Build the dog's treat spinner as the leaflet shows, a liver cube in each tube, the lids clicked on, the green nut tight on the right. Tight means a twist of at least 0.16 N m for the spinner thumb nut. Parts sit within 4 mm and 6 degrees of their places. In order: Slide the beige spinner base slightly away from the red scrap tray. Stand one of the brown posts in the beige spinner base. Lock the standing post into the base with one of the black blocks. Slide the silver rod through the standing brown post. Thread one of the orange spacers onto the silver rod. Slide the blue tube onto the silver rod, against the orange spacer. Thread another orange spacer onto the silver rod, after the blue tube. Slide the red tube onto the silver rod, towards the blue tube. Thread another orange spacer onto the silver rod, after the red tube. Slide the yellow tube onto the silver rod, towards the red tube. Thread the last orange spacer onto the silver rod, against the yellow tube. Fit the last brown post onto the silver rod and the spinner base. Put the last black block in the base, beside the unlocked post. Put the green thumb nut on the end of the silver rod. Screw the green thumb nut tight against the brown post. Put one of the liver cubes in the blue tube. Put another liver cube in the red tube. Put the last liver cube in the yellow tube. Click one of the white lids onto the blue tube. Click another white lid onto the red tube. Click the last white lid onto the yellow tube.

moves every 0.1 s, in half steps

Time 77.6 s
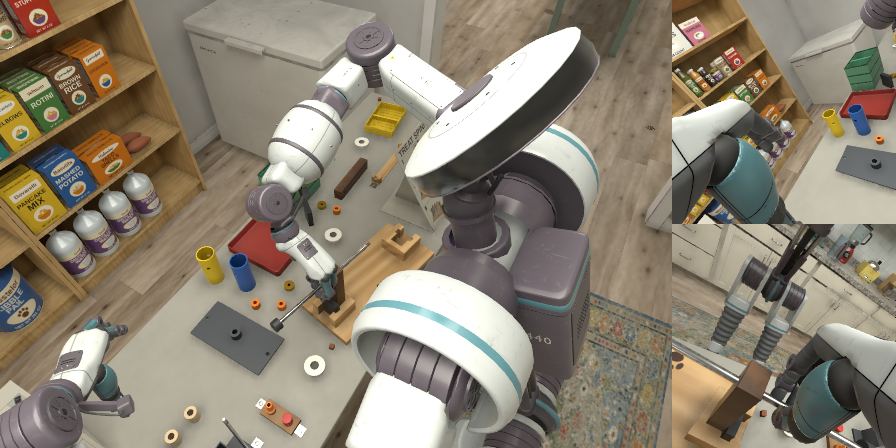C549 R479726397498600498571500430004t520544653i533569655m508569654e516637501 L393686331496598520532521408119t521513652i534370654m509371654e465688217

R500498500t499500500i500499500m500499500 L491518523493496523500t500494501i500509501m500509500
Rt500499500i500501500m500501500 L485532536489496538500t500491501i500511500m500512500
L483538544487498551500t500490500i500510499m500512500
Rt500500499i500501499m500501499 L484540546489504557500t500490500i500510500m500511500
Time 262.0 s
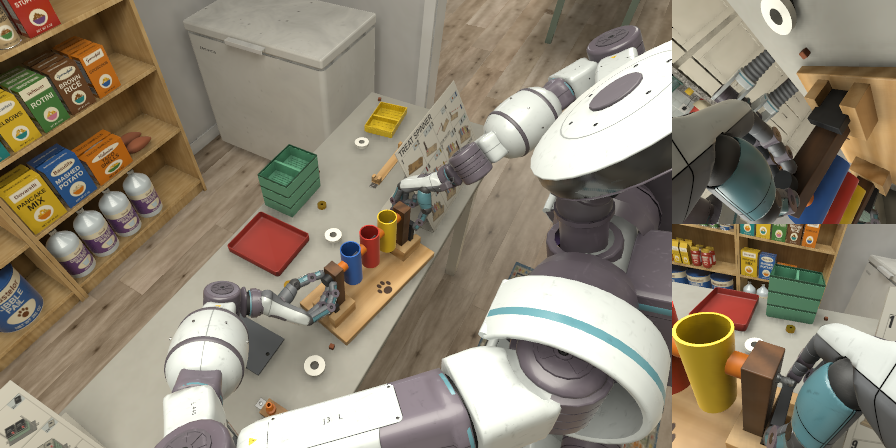C549 R538742461478593472427503568032t522522653i522592655m509556578e667651508 L480729400569500572437450560018t522464653i534426654m509424655e448659281

R496504493511500498500
R498504497508500497500
R497502499
R498502501
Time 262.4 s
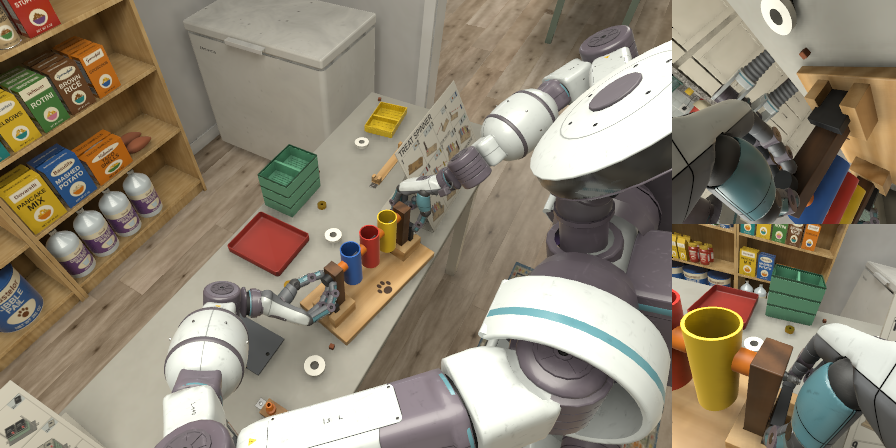C549 R537742460479595476427501568032t522522653i522592655m509556578e663651509 L480729400569500572437450560018t522464653i534426654m509424655e448659281

hold
hold
R500502500
R499516498
R501530497
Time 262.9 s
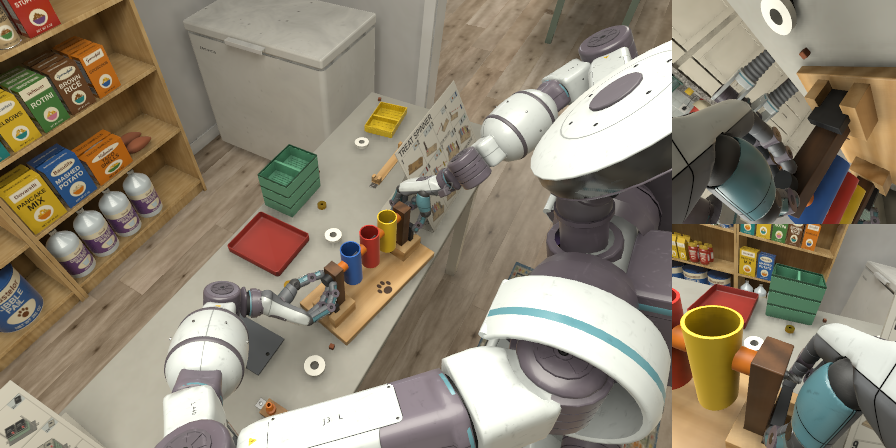C549 R537743460479595476427501568032t522522653i522592655m509556578e662652509 L480729400569500572437450560018t522464653i534426654m509424655e448659281

R499528498e494518502
R499518498e499520498
R502512499e503514498
R499510498e505518497
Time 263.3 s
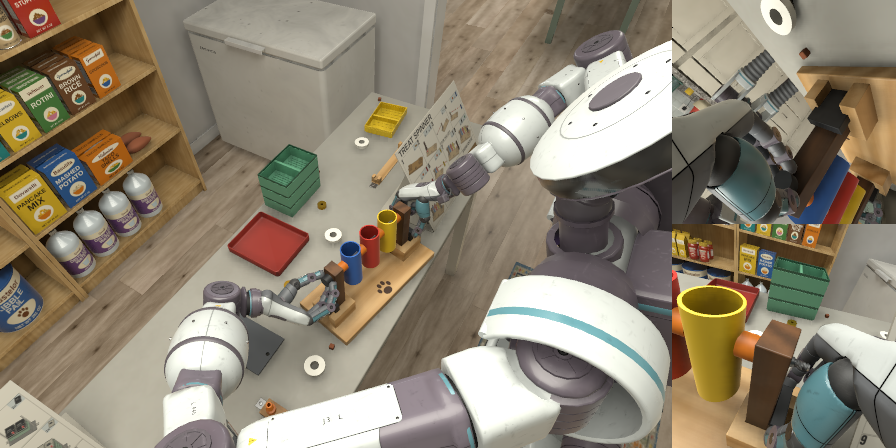C549 R537748459479595476427501568032t522522653i522592655m509556578e661655510 L480729400569500572437450560018t521464653i534426654m509424655e448659281

R499510498e507526493 Lt502478494i498510497m499511495
R502512499e512526492 Lt501480494
Re509522492
R500502500 Lt502478493
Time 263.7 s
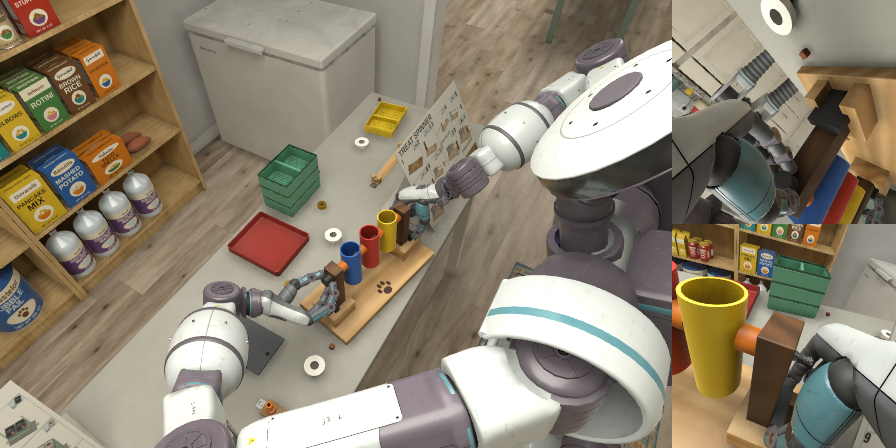C549 R537750459479595476427501568032t522522653i522592655m509556578e663660508 L480729400569500572437450560018t521464653i534427655m509425654e448659281

Lt502480494
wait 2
Rt500509499i501491499
Rt500499500i500499500
Ri500501500
hold
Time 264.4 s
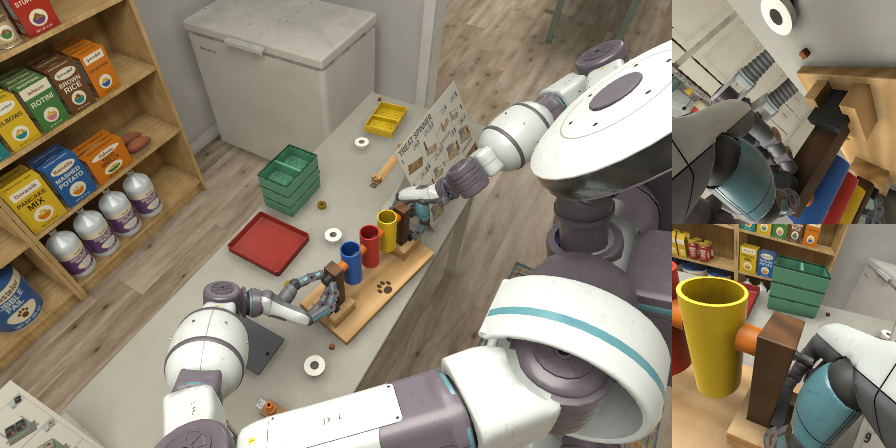C549 R537750459479595476427501568035t521520653i521593655m509556578e664660508 L480729400569500572437450560018t522464653i534427655m509425654e448659281

Rt501500500i500501500
R503496501t500499500i500501500
R505480504t500495500i500505500m500500501
R507462507t500491500i500510500m500499506
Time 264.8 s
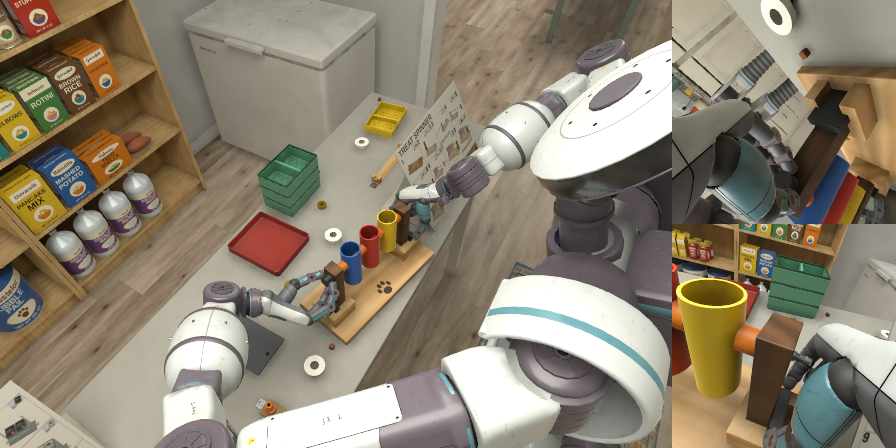C549 R538749459479595476427501568037t522518653i521596655m509556578e665659508 L480729400569500572437450560018t521464653i534427655m509425654e448659281

R511444517498500501500m500500507
R511430524492498503500t500496500i500505500m500500507
R509422530477494508500m500500507
R502418532464490514500m500499506
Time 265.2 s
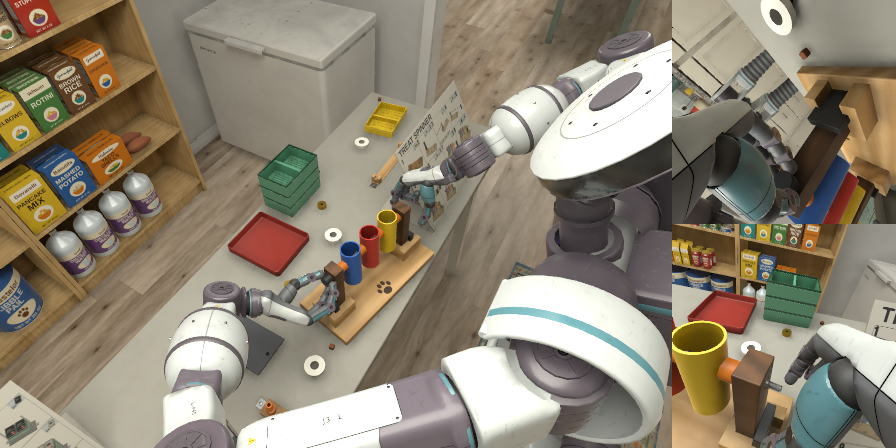C549 R539735463478593469426504567048t522511653i521604655m509556587e675651504 L480729400569500572437450560018t522464653i534427655m509425654e448659281

R494412535457494522500m500499505
R486402535456500528500m500499503
R481400538455508533500
R478402544453516534500m500500501
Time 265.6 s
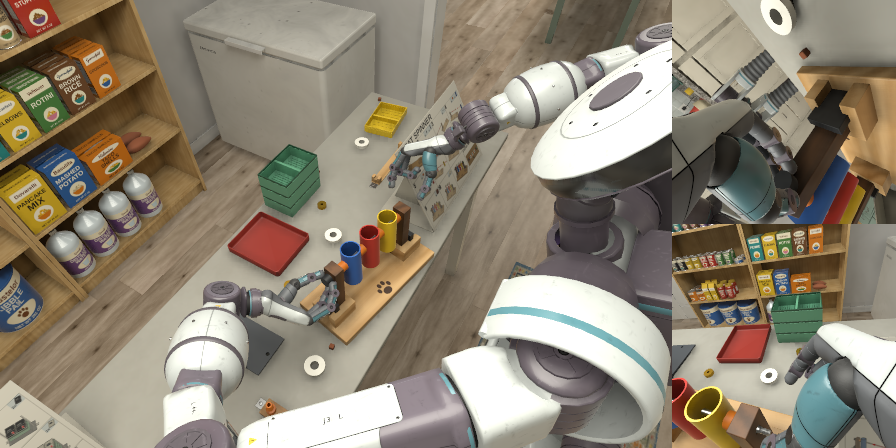C549 R537715469463574444424510564047t521511653i521604655m509554592e688644497 L480729400569500572437450560018t522464653i534427655m509425654e448659281

R478416554454522532500e529490479
R479432563453528527500
R478446571451532524500
R480458572451532519500
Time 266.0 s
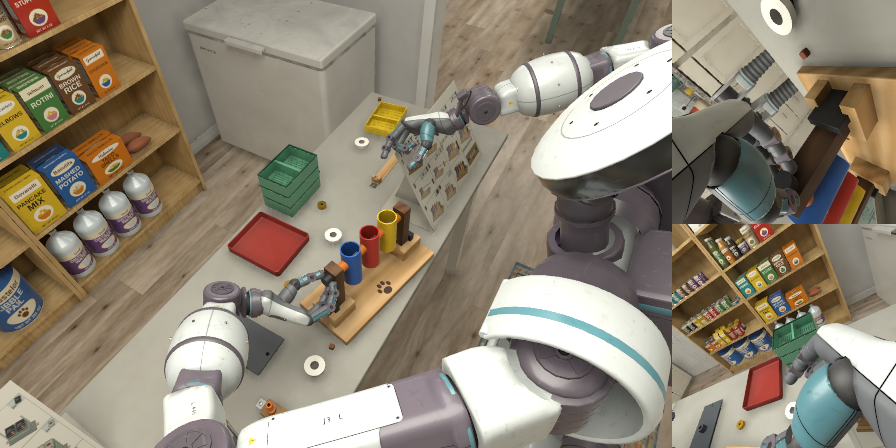C549 R531699481440545433433519572047t522511653i521604655m508554593e692642493 L480729400569500572437450560018t522464653i534427655m509425654e448659281

R481468574451532517500
R480474577450534515500
R483478577449534513500
R483482577451534512500
